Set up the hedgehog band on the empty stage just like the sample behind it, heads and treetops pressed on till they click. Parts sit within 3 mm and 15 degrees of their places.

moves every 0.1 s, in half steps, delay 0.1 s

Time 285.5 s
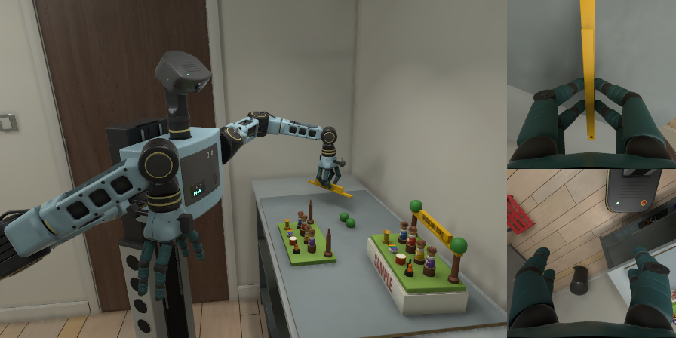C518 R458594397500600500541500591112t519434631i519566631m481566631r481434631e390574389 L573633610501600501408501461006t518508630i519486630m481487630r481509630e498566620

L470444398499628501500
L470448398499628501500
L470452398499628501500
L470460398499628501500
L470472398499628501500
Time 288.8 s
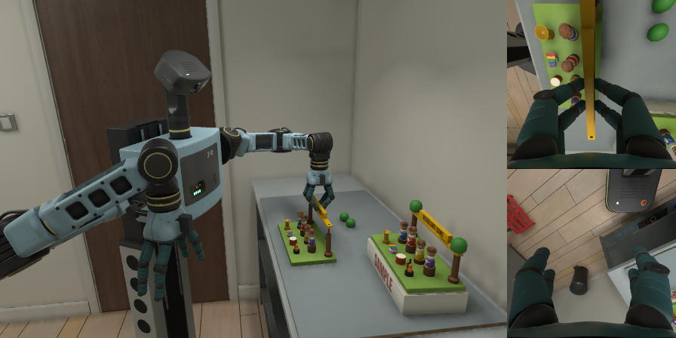C518 R458595397500600500541500591112t519434631i519566631m481566631r481434631e390574389 L550623531500600500600500510006t519508630i519486630m481487630r481509630e522582601

L504508504500506500500
L503510503
L501512501
L499512501
L499512501
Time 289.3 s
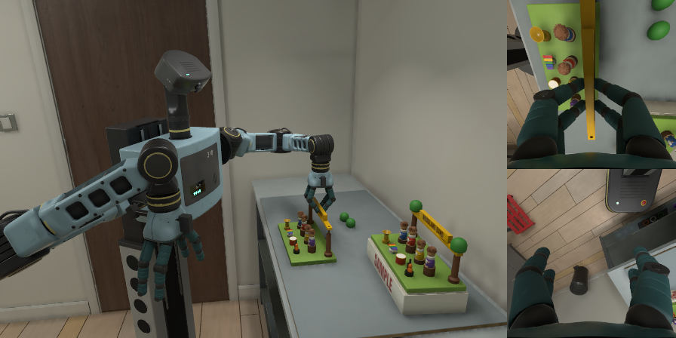C518 R458595397500600500541500591112t519434631i519566631m481566631r481434631e390574389 L551626531500600500600500507006t519508630i519486630m481487630r481509630e522583601

L499512501
L499512501
L499512501
L499512501
L499512501
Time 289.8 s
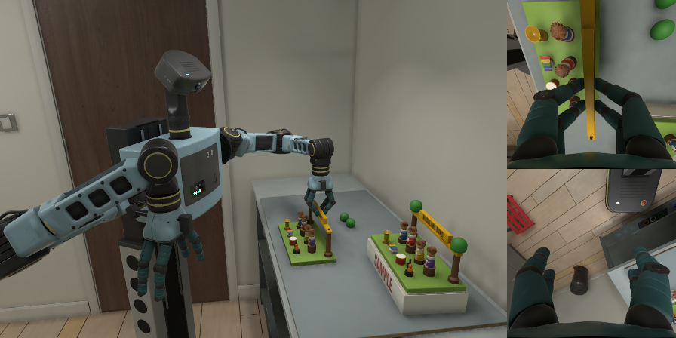C518 R458595397500600500541500591112t519434631i519566631m481566631r481434631e390574389 L551629531500600500600500507006t519508630i519486630m481487630r481509630e522583602

L499510501
L499506501
hold
L499498501
hold
Li500523488r500483492
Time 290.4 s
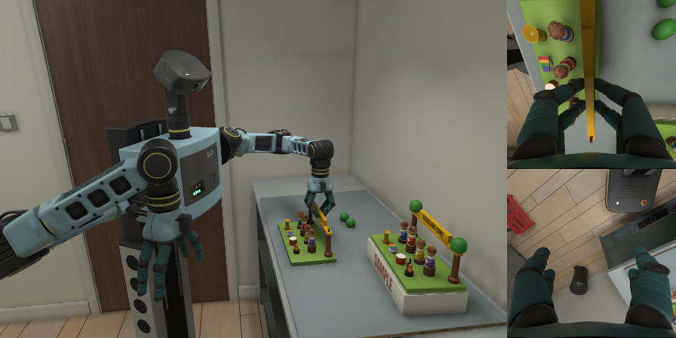C518 R458595397500600500541500591112t519434631i519566631m481566631r481434631e390574389 L551629531500600500600500507006t519508630i519486630m481487630r481509630e522584602

hold
hold
hold
Lt500493496i500512495m500511495r500491496
Lt499500500i500500501m500499500r500499500
Lt500502500i500498500m500498500r500502500
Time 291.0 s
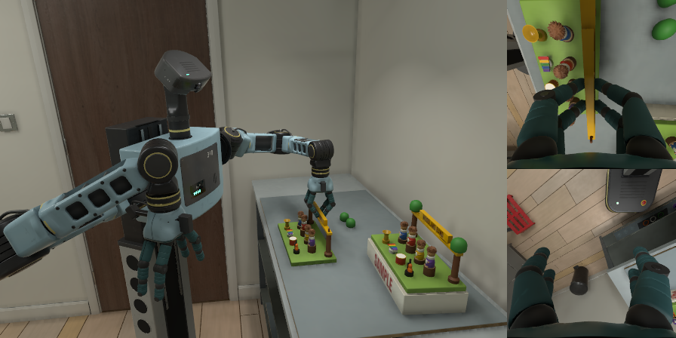C518 R458595397500600500541500591112t519434631i519566631m481566631r481434631e390574389 L551629531500600500600500507008t518509630i519485631m481486630r481510631e522584602

Lt500504500i500496500m500496500r500504500
Lt500510500i500492500m500492500r500510500
Lt500510500i500491500m500492500
Li500497500m500497500
Li500501500
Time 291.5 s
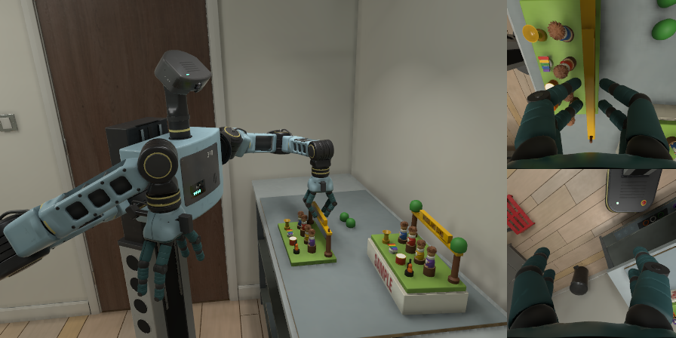C518 R458595397500600500541500591112t519434631i519566631m481566631r481434631e390574389 L551629531500600500600500507027t518520631i519477631m481478631r481520631e522584602

hold
hold
L499490501t500511500i500489500m500489500r500511500
L500478503500496500500i500489500
L508464509500484500500
L519454518500468500500t500503500m500496500
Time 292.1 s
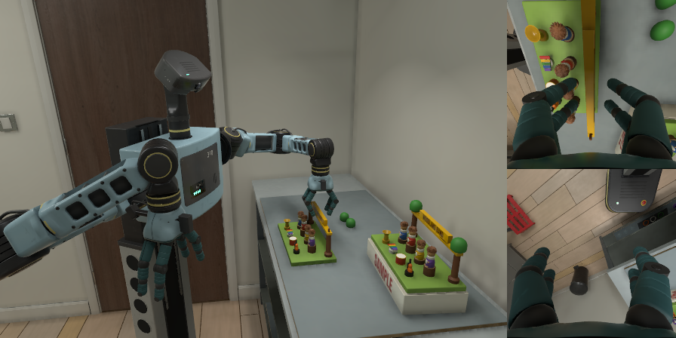C518 R458595397500600500541500591112t519434631i519566631m481566631r481434631e390574389 L551626532500600500599500510046t518531631i519469631m481469631r481530631e522583602

L535458533500442500500
L548470548500418500500
L558490558500400500500
L562510566501390499500
L563528570501386499500
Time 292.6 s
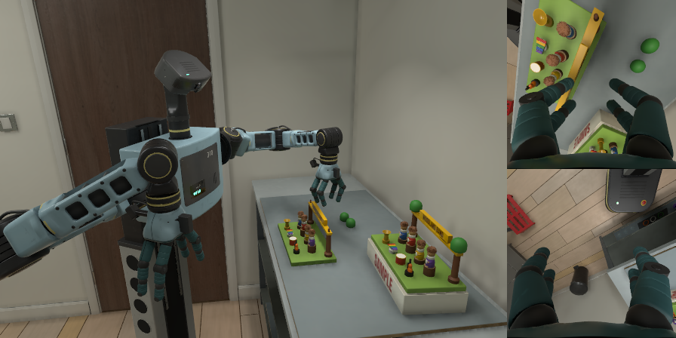C518 R458595397500600500541500591112t519434631i519566631m481566631r481434631e390574389 L561621540499600499581501558048t518532631i519468631m481468631r481532631e521581603

L561538574501386499500
L558546577500384500500
L557548578501384499500
L551550578501384499500
L548550578501386499500
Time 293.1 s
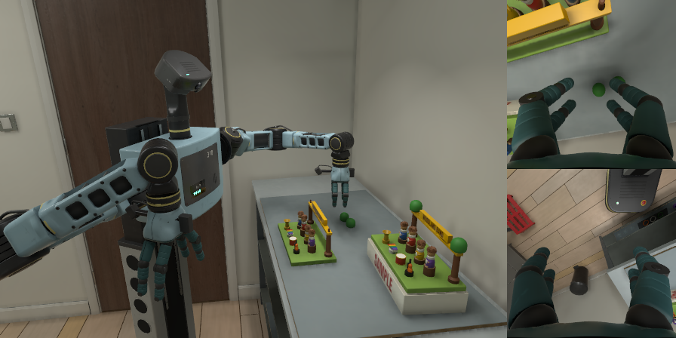C518 R458594397500600500541500591112t519434631i519566631m481566631r481434631e390574389 L574630556499600500508500600048t518532631i519468631m481468631r481532631e518581606

L544550576501386499500
L541552573501388499500
L532556563500402497500
L524560551500420497500e501506499
L514562533501448499500
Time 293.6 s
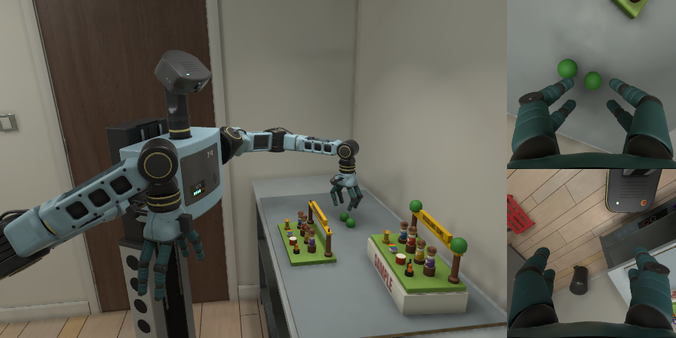C518 R458594397500600500541500591112t519434631i519566631m481566631r481434631e390574389 L584643572499600500429500570048t518532631i519468631m481468631r481532631e516583607

L509560519501470499500
L501550507
L499536501
hold
L499508501
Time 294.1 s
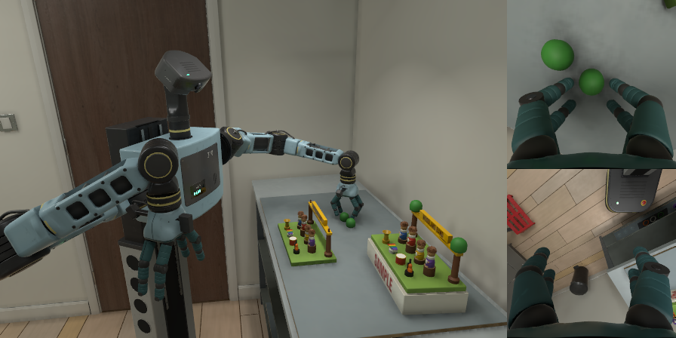C518 R458594397500600500541500591112t519434631i519566631m481566631r481434631e390574389 L585653574499600500420500560048t518532631i519468631m481468631r481532631e517585606

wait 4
L497498500
hold
hold
hold
Lt500494500i500506500m500506500r500494500
Lt500488500i500512500m500512500r500488500
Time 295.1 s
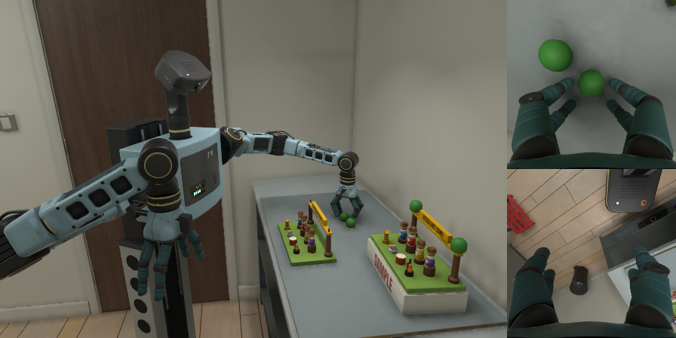C518 R458594397500600500541500591112t519434631i519566631m481566631r481434631e390574389 L585653574500600500420500560046t518531631i519469631m481469631r481531631e517585606

L500498500t500488500i500512500r500488500
Lt500498499i500505499m500504499r500495499
Lt500494498i500511497m500509497r500490497
Lt500488496i500520493m500516494r500484494
L497498500t500486496i500522492m500519493r500482493
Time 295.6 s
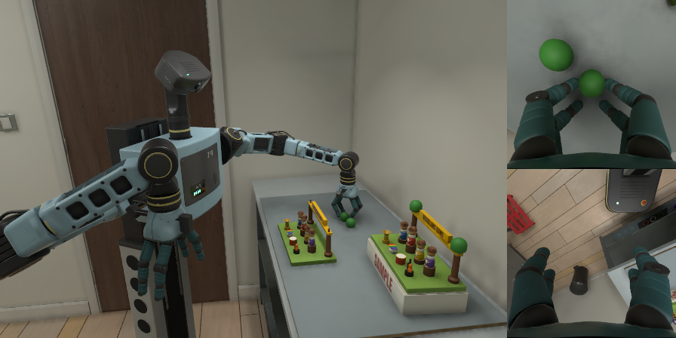C518 R458594397500600500541500591112t519434631i519566631m481566631r481434631e390574389 L585653574500600500420500560030t518523630i519477631m481485628r481514629e517585606

L497488500t500484495i500524491m500515494r500485494
L496476498500502500500t500484495m500508497r500492497
L495454488500508500500
L490436474500518500500
L483422445500536500500
